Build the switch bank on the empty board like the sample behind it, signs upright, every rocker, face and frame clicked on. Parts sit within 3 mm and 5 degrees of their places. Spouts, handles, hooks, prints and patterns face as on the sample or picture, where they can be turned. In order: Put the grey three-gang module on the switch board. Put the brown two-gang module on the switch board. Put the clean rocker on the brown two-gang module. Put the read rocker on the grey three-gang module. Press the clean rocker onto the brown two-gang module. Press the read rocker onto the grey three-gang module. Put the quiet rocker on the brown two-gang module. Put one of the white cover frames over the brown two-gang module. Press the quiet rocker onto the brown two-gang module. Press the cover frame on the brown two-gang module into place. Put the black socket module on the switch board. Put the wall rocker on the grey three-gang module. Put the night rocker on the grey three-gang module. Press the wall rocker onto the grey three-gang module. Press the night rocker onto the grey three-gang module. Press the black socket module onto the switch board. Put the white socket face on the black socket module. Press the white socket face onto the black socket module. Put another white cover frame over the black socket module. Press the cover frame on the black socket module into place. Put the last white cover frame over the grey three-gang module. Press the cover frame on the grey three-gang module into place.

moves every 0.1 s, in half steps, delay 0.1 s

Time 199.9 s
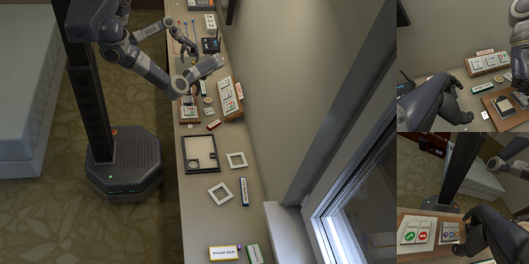C549 R509804583493598484409500542041t515508625i515585626m506544575r490540566l479539560e491745527 L508794635505585447401500490040t515491625i515416625m506456574r490460566l479461560e412778633

R505500521492536505500
R505500521491536507500
R505498521491536507500
R505498521491536507500
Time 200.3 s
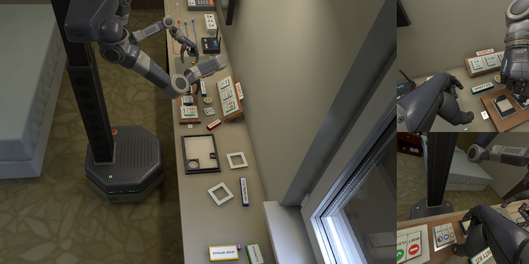C549 R510804588483596480424500565041t515508625i515585626m506544575r490540566l479539560e491746529 L508794635505585447401500490040t515491625i515416625m506456574r490460566l479461560e412778633

R505498521493536508500
R506498519493536508500
R504498519494534511500
R504498519494534511500
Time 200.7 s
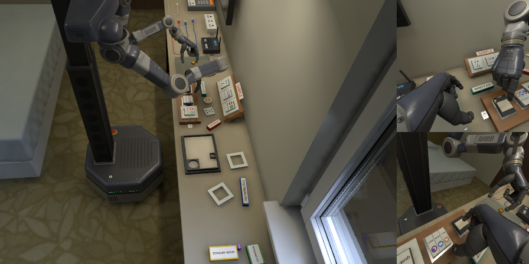C549 R511803593471594480445500583041t515508625i515585626m506544575r490540566l479539560e490747530 L508794635505585447401500490040t515491625i515416625m506456574r490460566l479461560e411778633

R506496519495536509500e498504495
R506496519496536509500e497504492
R504496519496536511500 L498498499
R503496516496532509500
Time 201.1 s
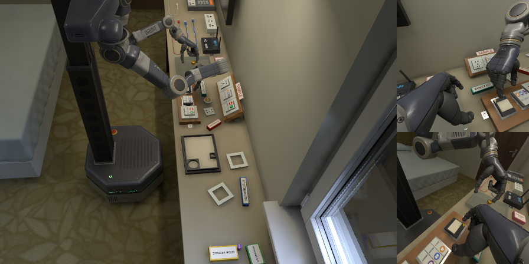C549 R512803598459590486469500595041t515508625i515585626m506544575r490540566l479539560e489749529 L508794635505585447401500490040t515491625i515416625m506456574r490460566l479461560e412778633

R503496514499528508500
R502498511500522506500
R500498506500514504500
R499498502499508502500
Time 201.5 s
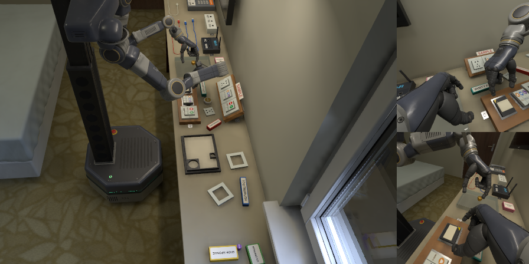C549 R513802601451587494488500599041t515508625i515585626m506544575r490540566l479539560e487751527 L508794635505585447401500490040t515491625i515416625m506456574r490460566l479461560e412778633

hold
R498500499500500500500
hold
hold
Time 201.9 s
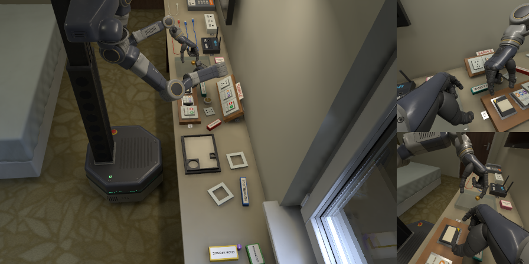C549 R513802601450587495490500600041t515508625i515585626m506544575r490540566l479539560e487751527 L508794635505585447401500490040t515491625i515416625m506456574r490460566l479461560e412778633

hold
hold
hold
L498500499
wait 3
R494502498t500507500i500493500
R490508498501500498500t500510500i500490500
R485514499500500494500t500510500i500490500
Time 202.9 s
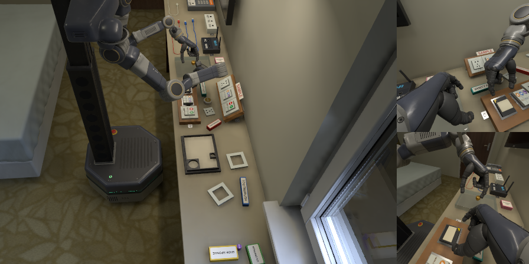C549 R512803601451587495490500600033t515514625i515580626m506544575r490540566l479539560e486752527 L508794635505585447401500490040t515491625i515416625m506456574r490460566l479461560e412778633

R482516497500500494500t500509500i500488500
R480518497500500494500t500509500i500494500
R480518497500500494500t500509500i500493500
R481516499502500494500t501504499i501491498m500500499l500500499
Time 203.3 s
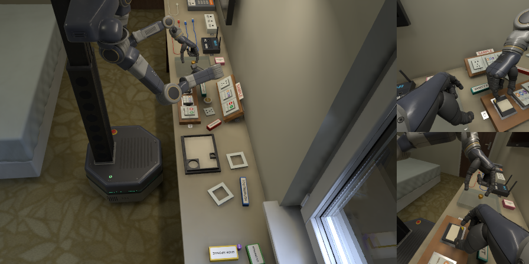C549 R509807600455589495490500600017t515525625i515570626m507544575r490540566l479539560e482755524 L508794635505585447401500490040t515491625i515416625m506456574r490460566l479461560e412778633

R484516498502500494500t502520494i504475492m500500497r500500498l500500498
R490516498t500504499i500495499m499500500r499500500l501500500
R494514498t501515496i501489496m500500498r500501498l501500499
R498512499t499492503i497513504m500500502r500500501l500500501e503498499
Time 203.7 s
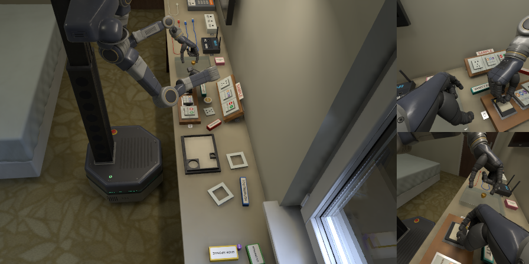C549 R507811600458590496490500599000t516536622i517555623m506544573r490540565l479539559e480757523 L508794635505585447401500490040t515491625i515416625m506456574r490460566l479461560e412778633

R497512501m500500501
R498510499r500500501l500500501
R498506499
Rt499495501
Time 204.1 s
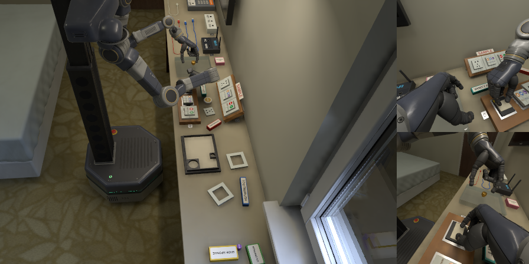C549 R507812601458590496490500600007t516532624i515564625m506544574r490540566l479539560e480757523 L508794635506585447401500490040t515491625i515416625m506456574r490460566l479461560e412778633

Rt499494501
Rt498494501
Rt498493501i499503500
Rt498493501
Rt497492501i499504500
hold
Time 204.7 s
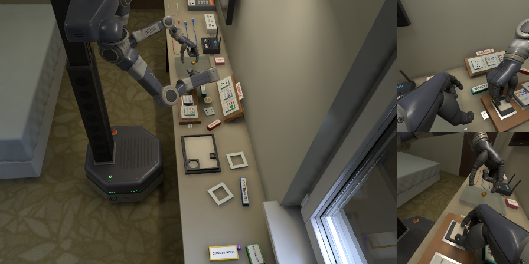C549 R507812601458590496490500600011t516529624i515566625m506544574r490540566l479539560e481757523 L508794635506585447401500490040t515491625i515416625m506456574r490460566l479461560e412778633

Rt497493501i500502501
Rt497496501
R497502497t498498501
R497498497i500501500
R497486497501502498500t500498500i500502500
R500474494500506496500t501500500i500500499
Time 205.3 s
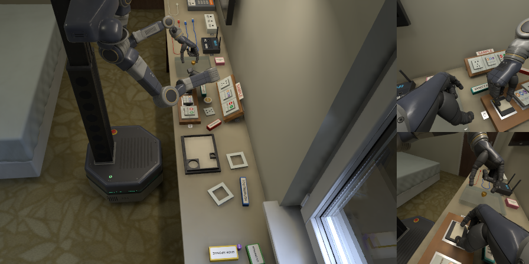C549 R507812600458591496490500600014t514526625i515567626m506544574r490540566l479539560e480757522 L508794635505585447401500490040t515491625i515416625m506456574r490460566l479461560e412778633

R504470489500512494500t501492500i500508500 L496498499
R508470484501518492500t501484500i500516500
R515476478501524487500t500483500i500517500
R518484475499530485500
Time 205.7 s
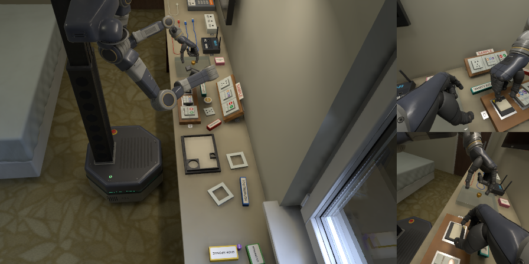C549 R509806598463593501501500600031t515515625i515578626m506544574r490540566l479539560e476759516 L507794635505585447401500490040t515491625i515416625m506456574r490460566l479461560e411778633

R519488473497532484500e463512462
R519492473497532484500
R521496474496532483500 L498500499
R519500473496532483500
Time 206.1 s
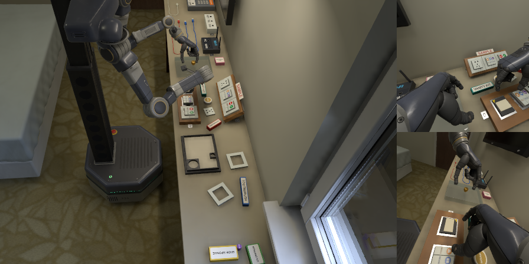C549 R514804592476597507525500597042t515507625i515585625m506544574r490540566l479539560e467762509 L507794635505585447401500490040t515491625i515416625m506456574r490460566l479461560e411778633

R519500473493532485500
R520498475493534485500
R520498475491534484500
R518500475490532486500
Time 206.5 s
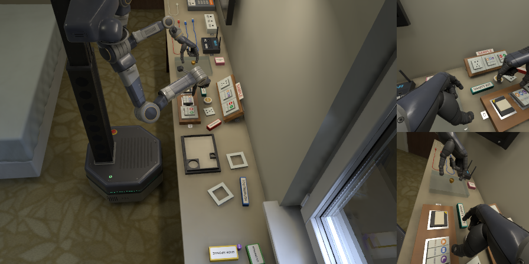C549 R519804586489599507549500587042t515507625i515585625m506544574r490540566l479539560e457767507 L507794635505585447401500490040t515491625i515416625m506456574r490460566l479461560e411778633

R520500475490532488500
R520500475488532487500
R520500475488532487500e484510509
R520500475488532487500e488508510
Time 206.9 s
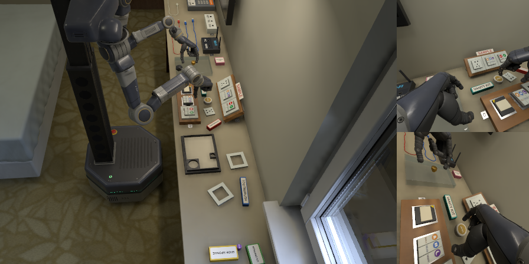C549 R524804580500600500569500572042t515507625i515585625m506544574r490540566l479539560e452770509 L507794635505585447401500490040t515491625i515416625m506456574r490460566l479461560e411778633

R522502476487532489500
R519504477485532490500
R520508475485532490500
R522512476484532492500
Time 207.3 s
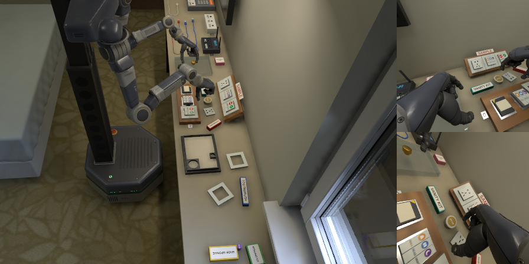C549 R529805575507599489585500553042t515507625i515585625m506544574r490540566l479539560e451771512 L507794635505585447401500490040t515491625i515416625m506456574r490460566l479461560e411778633

R521512478486530492500
R517510483488524493500
R509510486491518496500
R505506491494512498500
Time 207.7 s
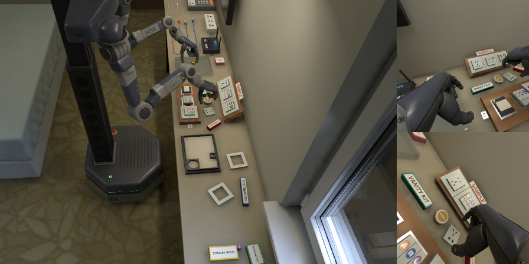C549 R534807570508597478594500535042t515507625i515585625m506544574r490540566l479539560e453772516 L508794635505585447401500490040t515491625i515416625m506456574r490460566l479461560e411778633

R501502496
R500500500
hold
hold
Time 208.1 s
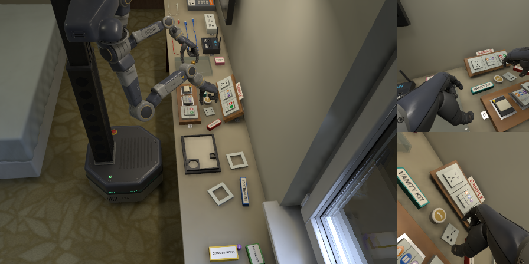C549 R535808569508597476595500531042t515507625i515585625m506544574r490540566l479539560e453772516 L507794635505585447401500490040t515491625i515416625m506456574r490460566l479461560e411778633

hold
R500510496
R500524494
R502540490498502499500
R502548490e489504500
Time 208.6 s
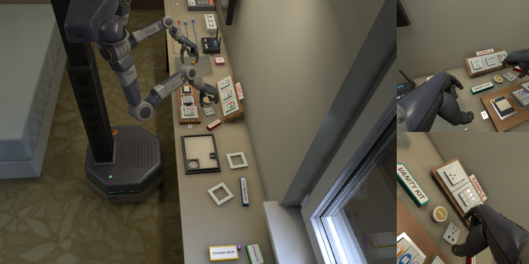C549 R535813568508597475595500531042t515507625i515585625m506544574r490540566l479539560e452772516 L507794635505585447401500490040t515491625i515416625m506456574r490460566l479461560e411778633

R502544490
R502534490
R500522494
R499512497
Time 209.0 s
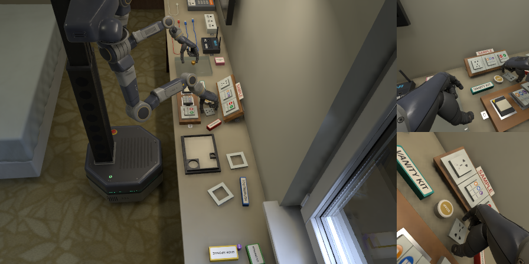C549 R536821566508596475595500530042t515507625i515585625m506544574r490540566l479539560e450773516 L508794635505585447401500490040t515491625i515416625m506456574r490460566l479461560e411778633

hold
hold
Rt500503499i499495500
Rt501510499i500488500
R499502497t500511500
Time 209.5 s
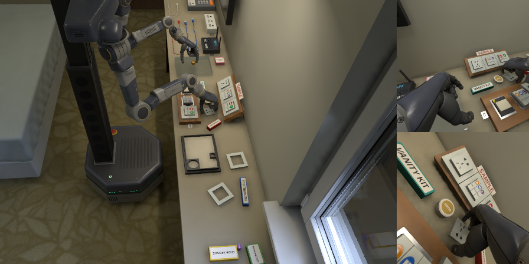C549 R536821566508596475595500530040t515509624i515584625m506544574r490540566l479539560e449773517 L507794635506585447401500490040t515491625i515416625m506456574r490460566l479461560e411778633

Rt501502500i501497500
Rt500508499i501492499m500500498r500500498l500500499
Rt501514498i502486498m500500497r500500497l501500497
Rt501516498i502483497m500500497
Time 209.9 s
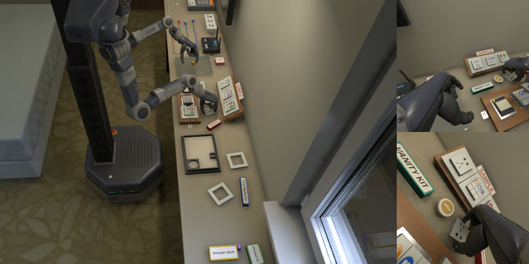C549 R536821566508596475595500530029t515517624i515577625m506544572r490540564l479539558e449773516 L507794635505585447401500490040t515491625i515416625m506456574r490460566l479461560e411778633

Rt502516498i502481497m500500497r500500497l501501497
Rt502516498m500500497r500500497l501500497
Rm500500497
Rm500500497r500500497l500500498
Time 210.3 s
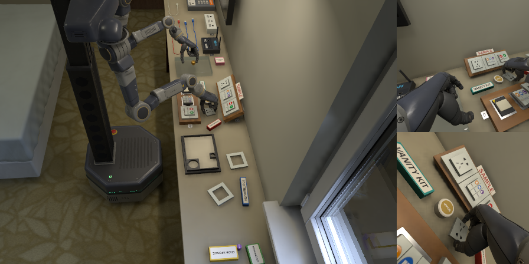C549 R536821566508596475595500530028t515517624i515577625m506544568r490540561l480539555e449773516 L507794635506585447401500490040t515491625i515416625m506456574r490460566l479461560e411778633

hold
R496496499t502517497m500500497r500501497l500500498
R496486500
R497474503500496500500m500500497l500501498
R494466504500490500500m500501498r499501499
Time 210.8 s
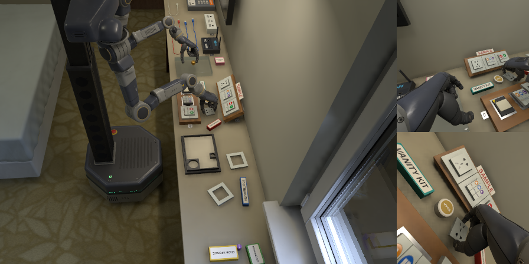C549 R536820566508596475595500531028t515517624i515576625m506544565r491541558l479539552e450773516 L508794635505585447401500490040t515491625i515416625m506456574r490460566l479461560e411778633

R491464507500480500500
R487468512500472500500e500492478
R484472513500466500500m500501499r500501499l500501499e501490475
R482474513500464500500e502490473
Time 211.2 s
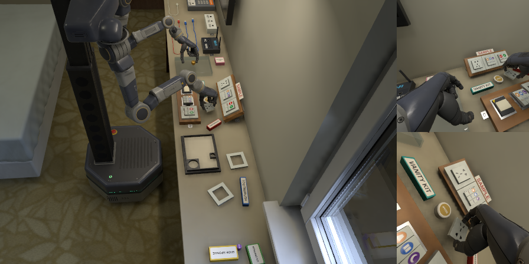C549 R534813568512596477589500546029t515517624i515576625m506545563r490541557l479541551e449772512 L507794635505585447401500490040t515491625i515416625m506456574r490460566l479461560e411778633

R482476513500462500500e507488471
R484478515500462500500e512484468
R484476515500462500500
R484476513500462500500
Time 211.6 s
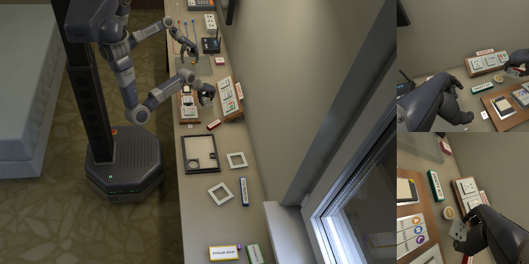C549 R531808571519596481572500570029t515517624i515576625m506546563r490542556l478541551e451768506 L507794635505585447401500490040t515491625i515416625m506456574r490460566l479461560e411778633

R484476513502462501500
R482478513502464501500
R482478514500464500500
R484478515500462500500
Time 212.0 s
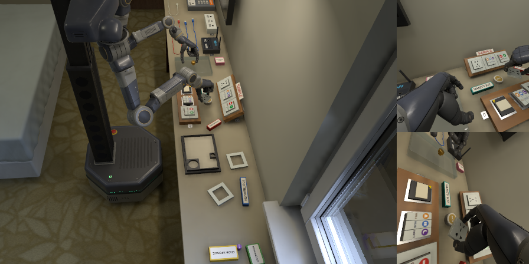C549 R528803574523596487549500587029t515517624i515576625m506546563r490542556l478541551e456763499 L508794635505585447401500490040t515491625i515416625m506456574r490460566l479461560e411778633

R484480515500462500500
R484482513500462500500
R484484513502462501500
R484488513502462501500
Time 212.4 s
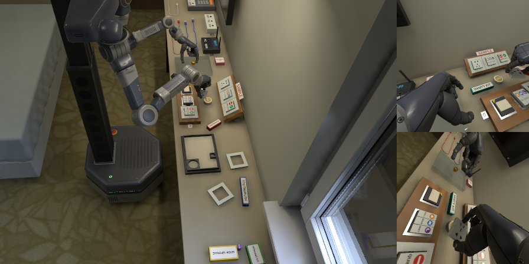C549 R525799578526596494522501598029t515517624i515576625m506546563r490542556l478541551e462757495 L508794635505585447401500490040t515491625i515416625m506456574r490460566l479461560e411778633

R484494515500464500500
R484498515500464500500
R484498513500462500500
R484498513500462500500e529480502
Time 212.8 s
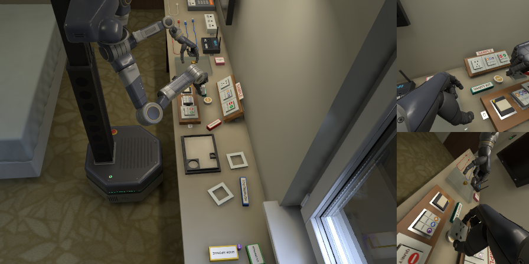C549 R521798581526596502493500600029t515517624i515576625m506546563r490542556l478541551e467753494 L507794635505585447401500490040t515491625i515416625m506456574r490460566l479461560e411778633

R484498513500462500500
R484500513500462500500
R486500514500462500500
R484500513500462500500
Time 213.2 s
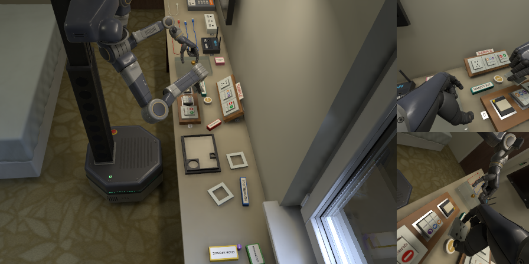C549 R518798585525596509465500594029t515517624i515576625m506546563r490542556l478541551e473750496 L508794635505585447401500490040t515491625i515416625m506456574r490460566l479461560e411778633

R484498513500462500500
R484498513500464500500
R485500516500464500500
R485500516500462500500e531484525
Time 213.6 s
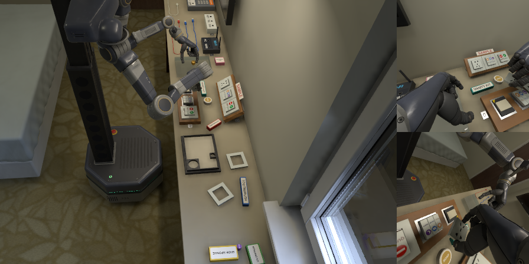C549 R515798588521597515440500580029t515517624i515576625m506546563r490542556l478541551e478748501 L508794635505585447401500490040t515491625i515416625m506456574r490460566l479461560e411778633

R484500513500462500500e532482527
R484502513500462500500e530486528
R486504514500464500500e528490534
R486508514500464500500e525490535
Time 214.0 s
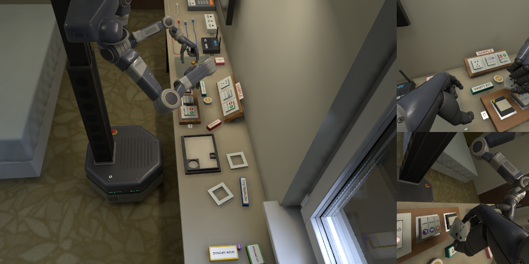C549 R512798591516597521419500559029t515517624i515576625m506546563r490542556l478541551e485745507 L507794635505585447401500490040t515491625i515416625m506456574r490460566l479461560e411778633

R486510514500462500500e524488537
R484512515500462500500
R485512516500462500500
R486514514500464500500
